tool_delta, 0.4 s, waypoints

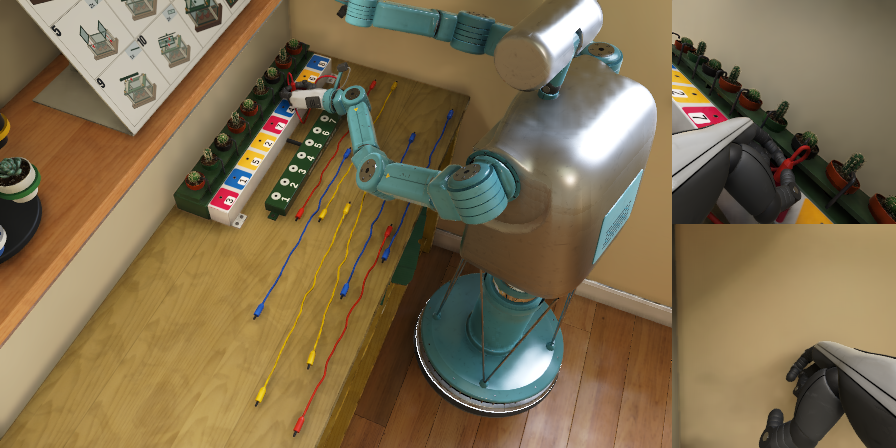R 34 996 1457, -36 77 53, 53 -30 79, 27, tips 16 18 107, 16 76 108, 6 43 74. L -122 1165 1312, -42 32 85, 89 -4 45, 0, tips 19 -36 106, 18 -57 108, 6 -45 62. Base. Camera 2035, 0 81 58, 100 0 0

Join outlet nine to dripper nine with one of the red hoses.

R501500502500500500500t500500500i500500500m500500499 L490502503499499499499t502480488i505520486m500500500 B500500500
